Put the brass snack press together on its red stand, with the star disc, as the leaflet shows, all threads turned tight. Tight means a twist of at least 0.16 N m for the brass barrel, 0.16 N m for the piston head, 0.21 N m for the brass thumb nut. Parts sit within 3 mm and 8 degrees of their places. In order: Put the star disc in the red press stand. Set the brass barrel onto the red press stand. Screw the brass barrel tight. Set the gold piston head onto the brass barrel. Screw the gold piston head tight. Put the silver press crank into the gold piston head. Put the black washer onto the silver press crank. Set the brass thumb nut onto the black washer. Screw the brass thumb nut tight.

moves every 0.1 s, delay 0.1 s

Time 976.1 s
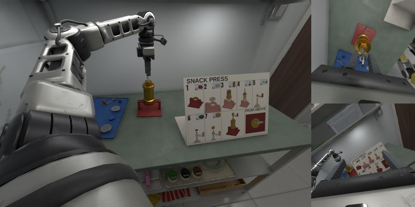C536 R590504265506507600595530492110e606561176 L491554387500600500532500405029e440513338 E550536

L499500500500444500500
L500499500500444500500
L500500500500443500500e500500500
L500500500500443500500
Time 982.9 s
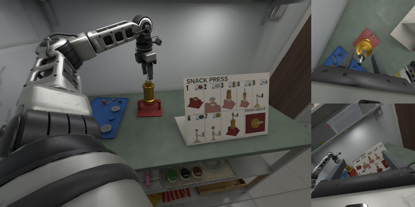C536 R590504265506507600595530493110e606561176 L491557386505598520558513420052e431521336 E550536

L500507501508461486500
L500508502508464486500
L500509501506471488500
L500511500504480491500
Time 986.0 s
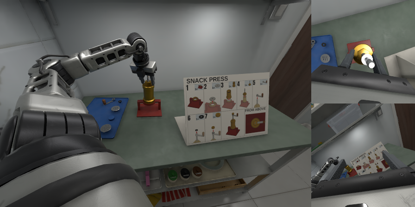C536 R590504265506507600595531492110e606561176 L491567387515592537593500463050e422534332 E550536

hold
L499497496
L497494492
L495489486
L493485481500499500500
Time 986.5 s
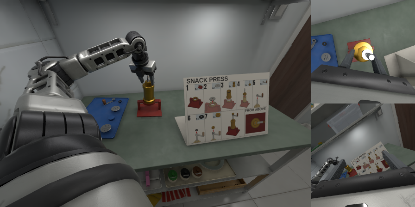C536 R590504265506507600595531493110e606561176 L490565385515592537593500462050e421535331 E550536

L492481477499496500500
L492481476497492501500
L489488483496491501500
L484499494496493501496
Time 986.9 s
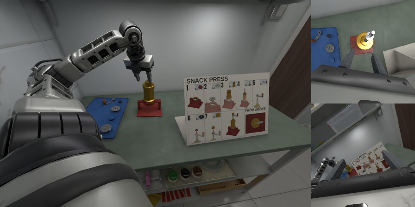C536 R590504265506507600595531493110e606561176 L487557375512592536595500470050e420537330 E550536

L475513507e491516491
L468524517499500501496
L463531523500503501500
L462533525500505500500
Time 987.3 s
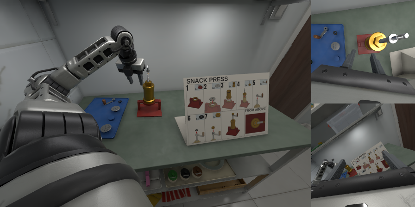C536 R590504265506507600595531493110e606561176 L475564379510594534596500473044e417544327 E550536

L461534526501506500500
L461534526502506500495
L461534526502506500500
L461534525501505500500
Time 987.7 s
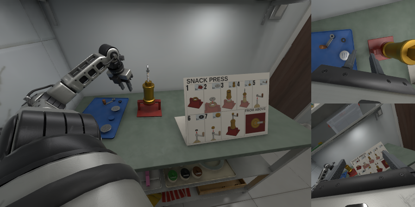C536 R590504265506507600595531493110e606561176 L459579391513593534594500465039e413555319 E550536

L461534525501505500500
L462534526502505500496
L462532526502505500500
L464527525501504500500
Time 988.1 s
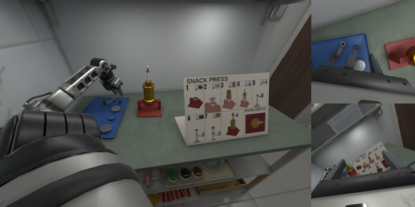C536 R590504265506507600595531493110e606561176 L442594401516593534591500458035e412559316 E550536

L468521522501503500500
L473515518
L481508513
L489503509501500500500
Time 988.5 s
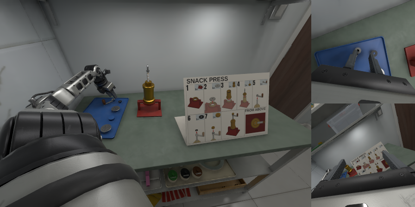C536 R590504265506507600595531493110e606561176 L429602410517592534589500454035e414558319 E550536

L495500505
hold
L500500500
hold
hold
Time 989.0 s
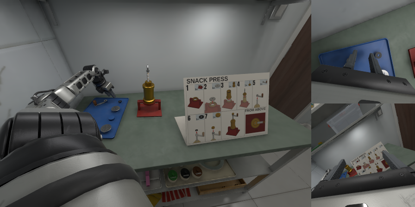C536 R590504265506507600595531492110e606561176 L427603411518592534589500454035e415556321 E550536

L497500499500501500500
L493500497500502500503
L486500495500503500500
L481500494500504500500
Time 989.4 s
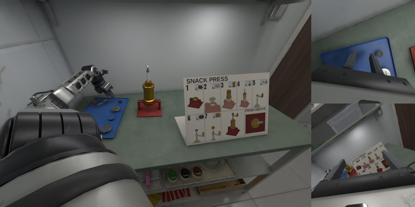C536 R590504265506507600595531492110e606561176 L425603411518592534588500452038e414557320 E550536

L478501493500505500500
L479500493500505500500
L484500494500504500500
L490500496
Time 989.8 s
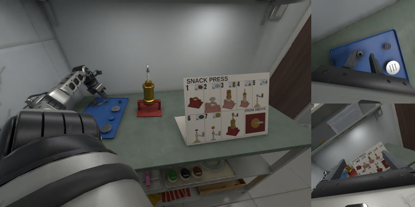C536 R590504265506507600595530493110e606561176 L416603408521592533584500446038e413557318 E550536

L495501498
L498500500
hold
hold
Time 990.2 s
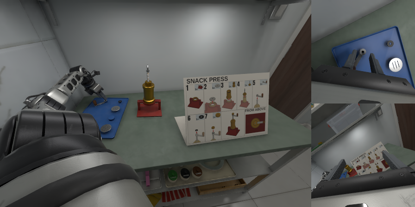C536 R590504265506507600595531493110e606561176 L414603407521592533584500445038e412557318 E550536

L501502501500501500500
L501506501500503500500
L501510502500504500500
L501513502499504500500
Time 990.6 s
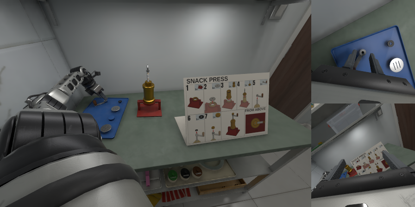C536 R590504265506507600595531492110e606561176 L414604407522592532582500443038e413557318 E550536

L502514502500503500500
L502513502500502500500
L501510501
L500505502
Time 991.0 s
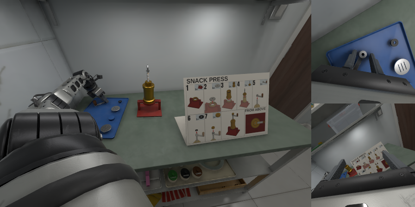C536 R590504265506507600595530492110e606561176 L415610408523592530580500440038e415558320 E550536

L500503501
hold
hold
L500500500500500500477
hold
